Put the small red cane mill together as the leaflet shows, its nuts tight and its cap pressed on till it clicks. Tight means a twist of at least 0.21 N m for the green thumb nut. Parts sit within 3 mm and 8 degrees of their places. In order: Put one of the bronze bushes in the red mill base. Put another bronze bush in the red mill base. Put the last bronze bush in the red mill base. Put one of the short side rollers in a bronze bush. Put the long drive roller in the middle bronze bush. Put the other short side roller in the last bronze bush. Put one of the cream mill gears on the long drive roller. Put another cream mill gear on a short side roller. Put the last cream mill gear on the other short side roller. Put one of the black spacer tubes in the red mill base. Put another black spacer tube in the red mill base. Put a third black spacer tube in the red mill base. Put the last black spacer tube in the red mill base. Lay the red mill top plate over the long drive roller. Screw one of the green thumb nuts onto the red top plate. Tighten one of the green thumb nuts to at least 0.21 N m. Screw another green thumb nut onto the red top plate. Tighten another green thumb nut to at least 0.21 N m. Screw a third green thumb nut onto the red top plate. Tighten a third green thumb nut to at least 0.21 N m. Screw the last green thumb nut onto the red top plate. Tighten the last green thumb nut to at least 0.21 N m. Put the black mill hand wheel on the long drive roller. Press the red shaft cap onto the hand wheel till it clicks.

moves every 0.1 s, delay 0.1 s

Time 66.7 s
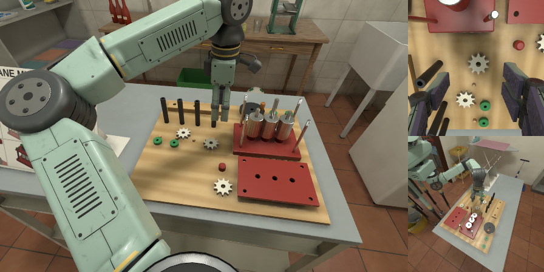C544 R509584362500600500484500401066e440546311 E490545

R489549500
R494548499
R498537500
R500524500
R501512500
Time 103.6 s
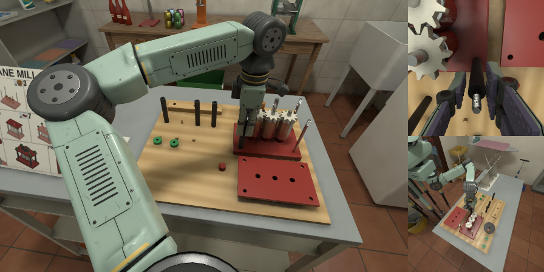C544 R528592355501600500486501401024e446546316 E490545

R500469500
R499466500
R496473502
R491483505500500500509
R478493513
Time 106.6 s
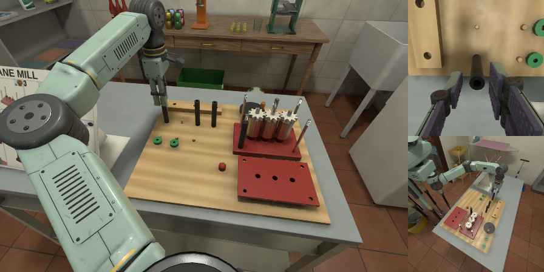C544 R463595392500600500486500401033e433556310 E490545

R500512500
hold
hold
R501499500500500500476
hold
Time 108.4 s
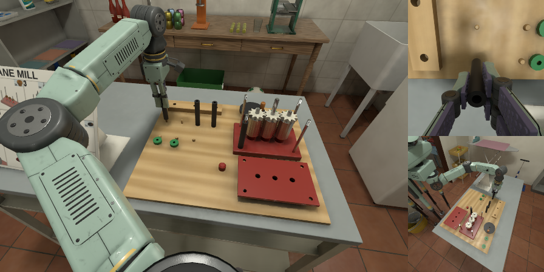C544 R463596392500600500486500401015e433557310 E490545

R500463498500509500500
R499456497500514500500
R499450496500519500500
R499449495500520501500
R499452495500520501500
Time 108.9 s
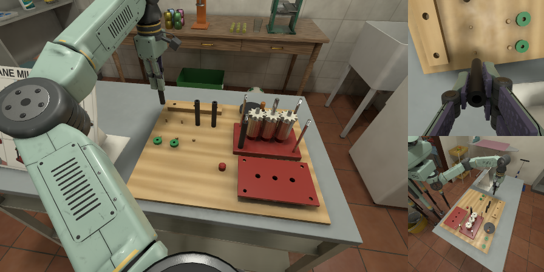C544 R463576391501600500468500405015e438547310 E490545

R499463497500515500500
R499476498500510500500e511484500
R500488499e506489499
R500496500500502501500
hold
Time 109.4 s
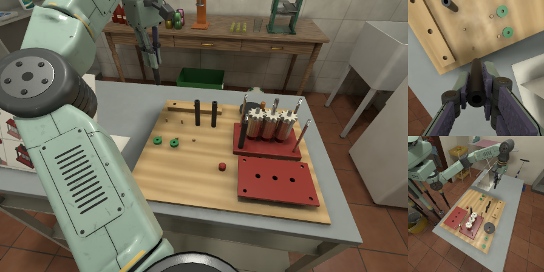C544 R462559389500600500446500416015e444538310 E490545

hold
hold
hold
hold
B499498500
B498495500
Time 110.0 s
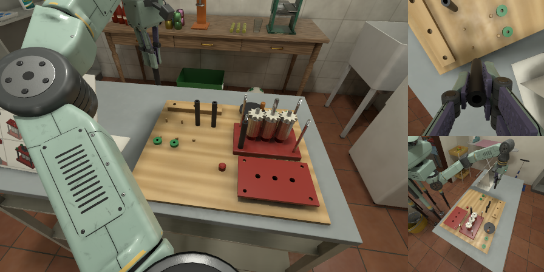C544 R462559389500600500446500416015e444538310 E490545

B498492500
B497491500
R500500500 B497491500
B497492500
B498493500
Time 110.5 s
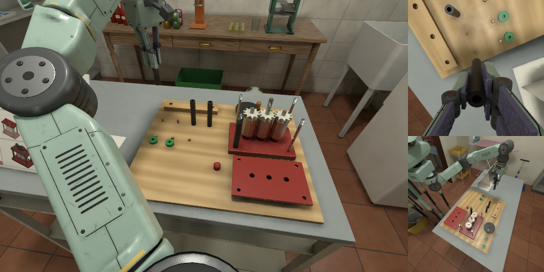C544 R462559389500600500446500416015e444538310 E490545

B498495500
hold
hold
hold
hold
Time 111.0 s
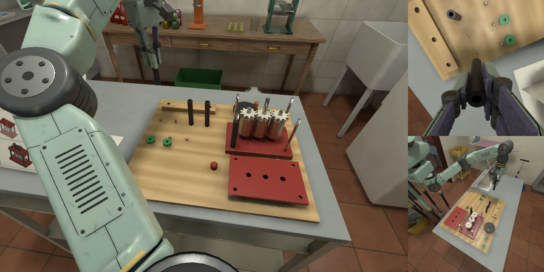C544 R462559389500600500446500416015e444538310 E490545

hold
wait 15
R511500498
R524499497
R540498495
R549498493
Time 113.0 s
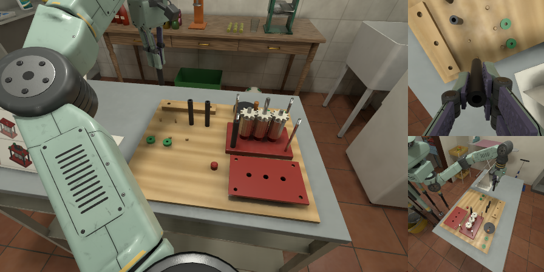C544 R467559389500600500446500416015e445538311 E490545

R554498493
R556498492
R556498492
R556499493
R556500493
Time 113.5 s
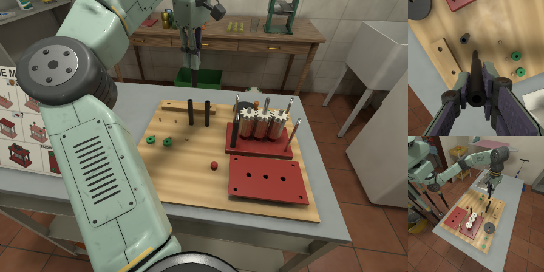C544 R494558385499600500446500416015e452536315 E490545

R556500493
R550501493
R544502494
R529505496
R516507497
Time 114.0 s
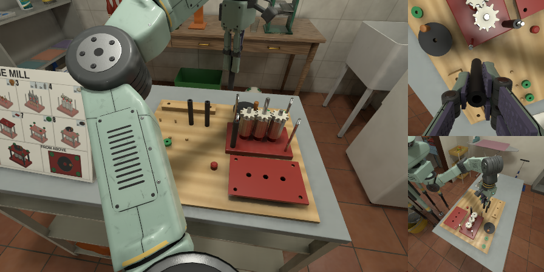C544 R521558381499600500446500416015e465534321 E490545

R505506499
hold
hold
hold
R500504500
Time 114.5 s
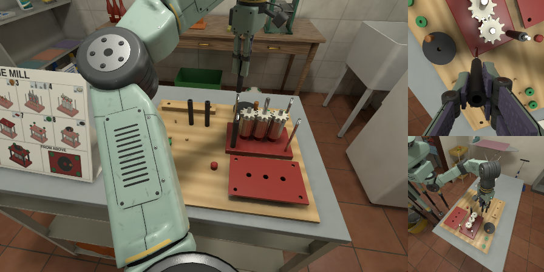C544 R525560381500600500446500416015e467535322 E490545

R500508501
R500512501
R500516500
R500525500
R500535500
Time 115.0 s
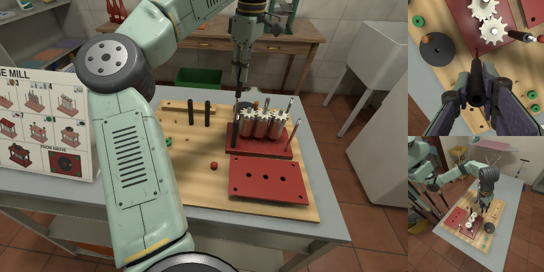C544 R525566381500600500446500416015e465537322 E490545

R500542500499500499500
R500545500
R500543500
R500541500
R500531500
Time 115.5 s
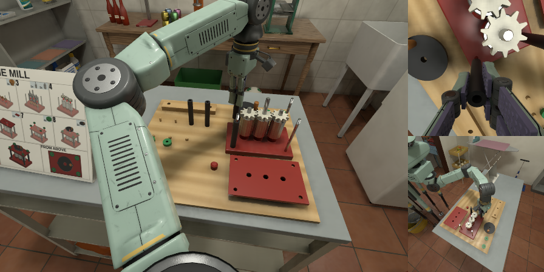C544 R525588381500600499446500416015e458547324 E490545

R500520500
R500509500
R500503500
hold
hold
R500500500500500500515
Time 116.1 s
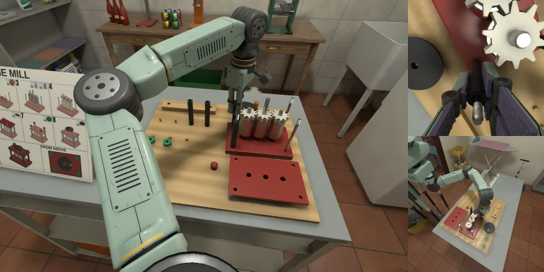C544 R525596381500600500446500416015e456552325 E490545

R500500500500500500509
hold
hold
hold
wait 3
R500490500
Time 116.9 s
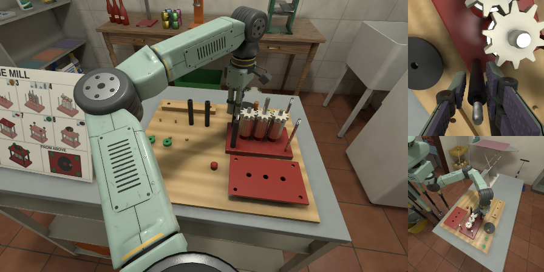C544 R525596381500600500446500416024e456552325 E490545

R500480500
R500473500
R500472500
R500469500
R500467500
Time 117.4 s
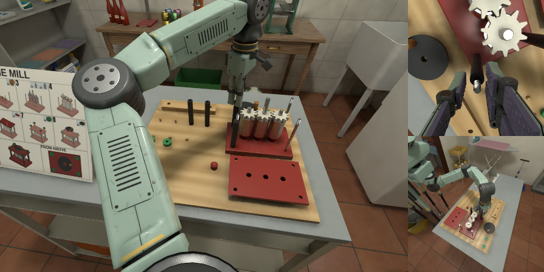C544 R525584381500600500446500416024e458547324 E490545

R495474501501498500500
R488485503501496500509
R474498506500492501500
R461506508499487500500
R451512510500484500500
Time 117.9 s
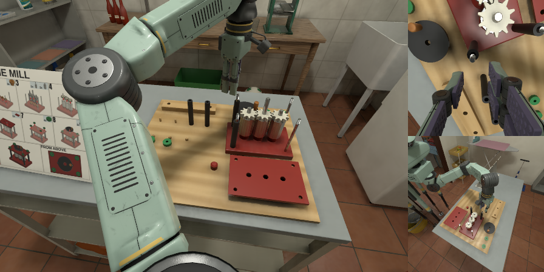C544 R518576382500600500453500412033e458542322 E490545

R446515511500483500500
R446515512500483500500
R450515511500483500500
R460512509500487501500
R472508506500491501500
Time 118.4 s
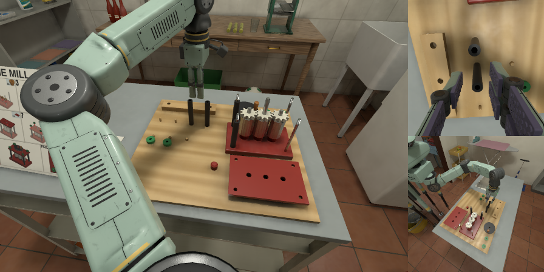C544 R492583388501600500481500402033e445546315 E490545

R486504503
hold
R500500500500500500500
hold
R501501500
R501509499
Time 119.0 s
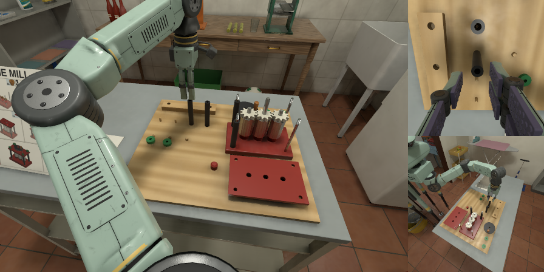C544 R486585389500600500486500401033e442547314 E490545

R501519499
R500529499
R500532500
R500528500
R500520500
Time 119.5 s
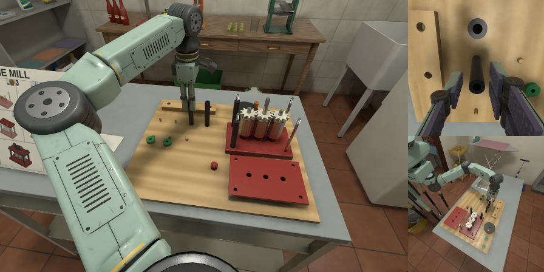C544 R487597389500600500486500401033e439552314 E490545

R500511500
hold
R500500500
R500500500500500500476
hold
hold
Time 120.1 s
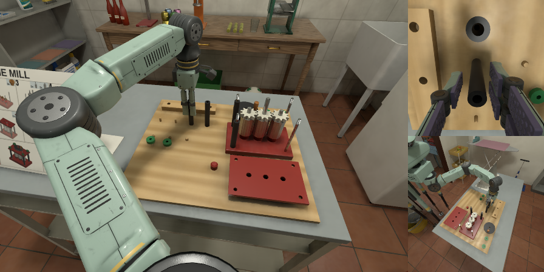C544 R487601389500600500486500401033e438555314 E490545

hold
hold
hold
hold
hold
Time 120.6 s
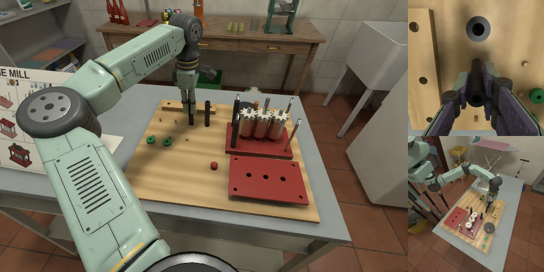C544 R487601389500600500486500401016e438555314 E490545

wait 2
R500492500
R500484500
R500479499
R501477500
R502470500
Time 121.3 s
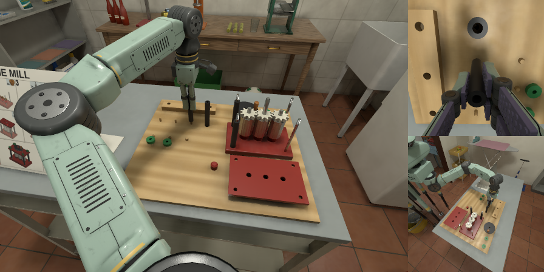C544 R486595389500600500486500401015e439552314 E490545

R505461501500499500500
R512453503500498500500
R521452505500497501500
R531457507500495501500
R540463507500494500500
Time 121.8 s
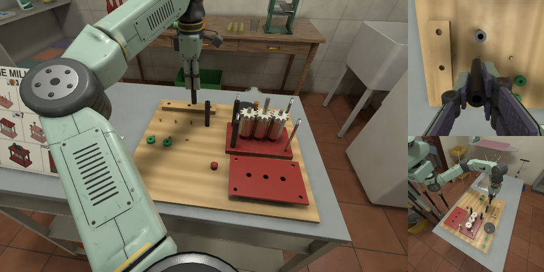C544 R491575390500600500489500401015e448542316 E490545

R547472506500493500500
R551481505501492500500
R554488502501492500500
R552493498501492500500
R553495494500492500500
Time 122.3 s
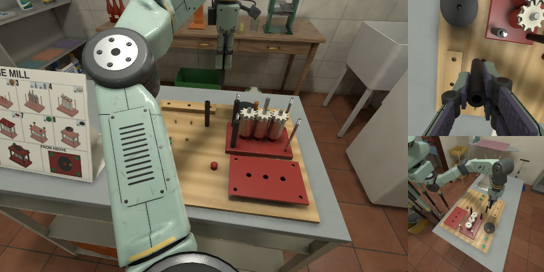C544 R515561392500600500502500400015e470535323 E490545

R553496491500492500500
R554496487500492500500
R553496484501491500500
R552497480501491500500
R550497477500492499500
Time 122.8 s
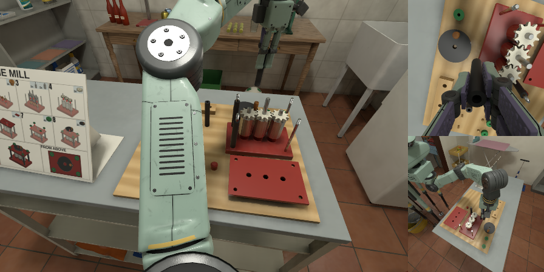C544 R543559387499600500517500401015e488533326 E490545

R544498476500493499500
R537500478500494499500
R526504484500495500500
R514508491
hold
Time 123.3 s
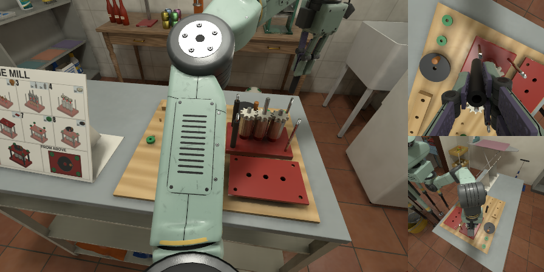C544 R564559376500600501529501404015e498532325 E490545

R500502500
R500500500
hold
R500501500
R499503500
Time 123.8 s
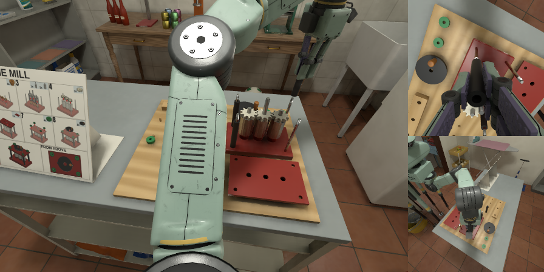C544 R566560375500600500530500404015e498532326 E490545

R499507500
R500509500
R500510500501500499500
R500514500
R499521500500500500500
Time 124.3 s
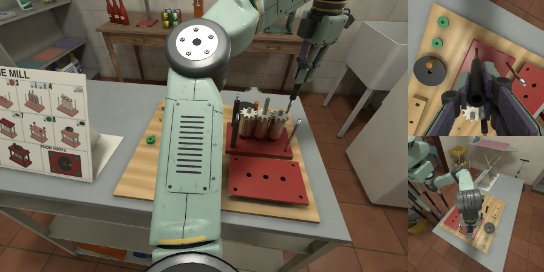C544 R566564375500600501530501404015e496534326 E490545

R500531500
R500537500
R500539500
R500539500
R500538500e490512505
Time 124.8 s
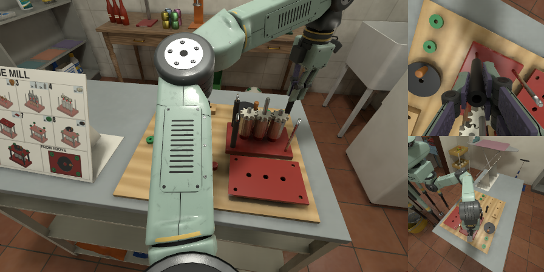C544 R565580375500600501530501404015e490540329 E490545

R500535500
R500525500
R500516500
R500507500
hold
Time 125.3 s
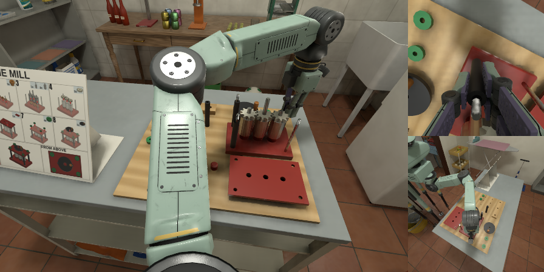C545 R566595375500600501530501404015e487546331 E490545

hold
R500500500500500500514
R500500500500500500509
hold
hold
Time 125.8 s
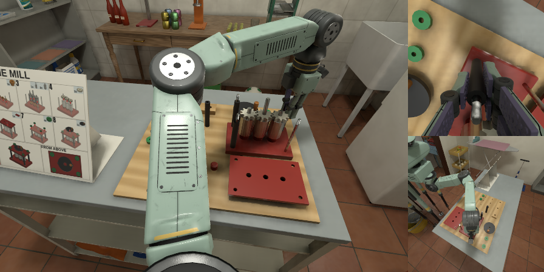C544 R565596375500600501530501404020e487546332 E490545

hold
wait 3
R500491500
R500481500499500500500
R500473499
R500472500
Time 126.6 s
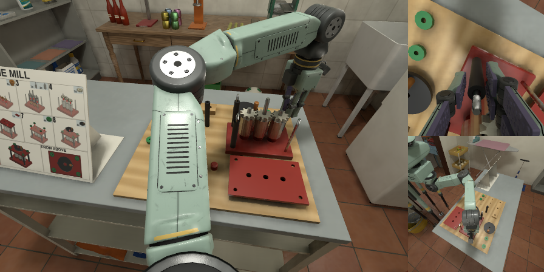C544 R565592375500600500530500404024e487544331 E490545

R500469500
R500467501
R498473504500498500500
R493484509500494500509
R483493520500487501500
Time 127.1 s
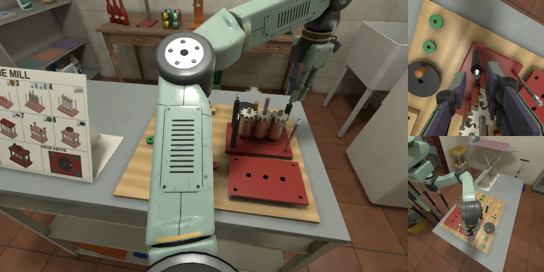C544 R565577376500600500530500405025e491538329 E490545

R474501530500480501500
R465505536500475500500
R459507535500473500500
R452507530501471500500
R450508523501472500500
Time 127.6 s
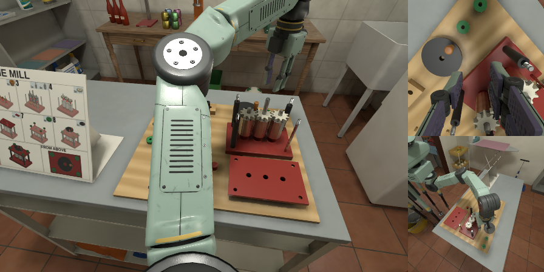C544 R551577390500600499562499422033e489539329 E490545

R446508515501472500500
R444509506500471500500
R443508496500471500500
R445508488500472500500
R450508482500473501500e452501480
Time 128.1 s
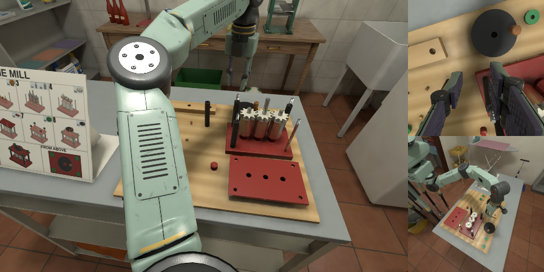C544 R523581396500600500593500463033e470539325 E490545

R455507479499475501500e456504479
R465506481499480500500e466502481
R477504486499486500500e477503487
R489502493499493500500e489504495
Re497503499
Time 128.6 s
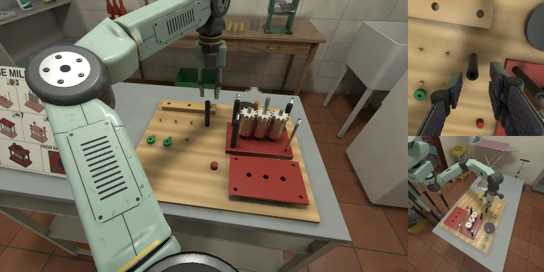C544 R502584387500600500600500502033e449539315 E490545

hold
hold
R500509499500500500500
R501520499
R500530499
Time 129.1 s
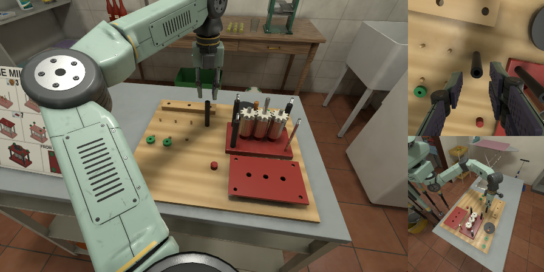C544 R501585387500600500600500504033e448540315 E490545

R500532500
R500528500
R500521500
R500511500
hold
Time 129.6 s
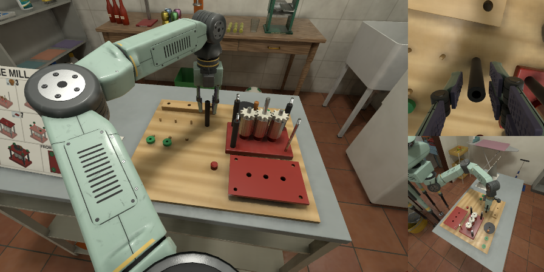C544 R501600386500600500600500504033e445546316 E490545

hold
R500499500500500500476
hold
R500500500
hold
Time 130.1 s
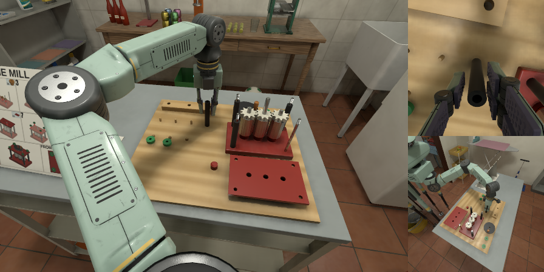C544 R501601386500600500600500504024e445547316 E490545

hold
hold
hold
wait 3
R500492500
R500484500
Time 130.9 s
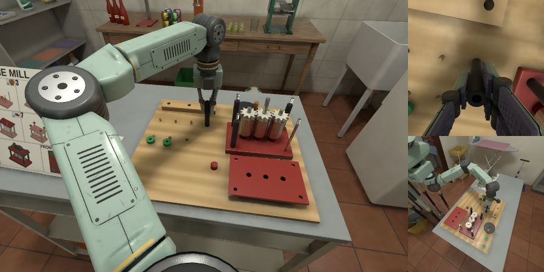C544 R501601386500600500600500504015e445547316 E490545

R500479500
R501477500
R502470498
R505462493
R511457484
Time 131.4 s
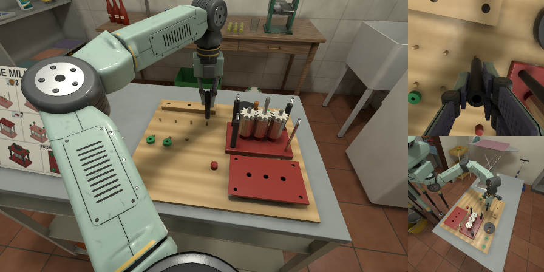C545 R502590386500600500600500504015e447542315 E490545

R519457476e506485495
R525463469e504492498
R531469466e506491498
R536477465e510488499
R540481465e513496506
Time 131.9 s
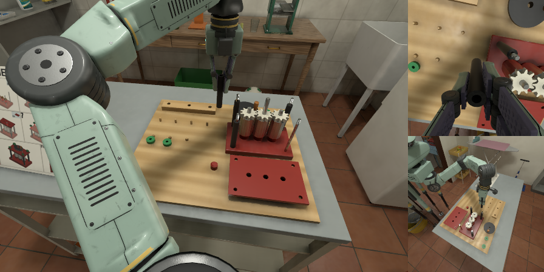C544 R512570373500600501600500504015e450534312 E490545

R543485468e517499510
R543489473e521495509
R545491476
R546492479500500500500e529496512
R549492482e535502517
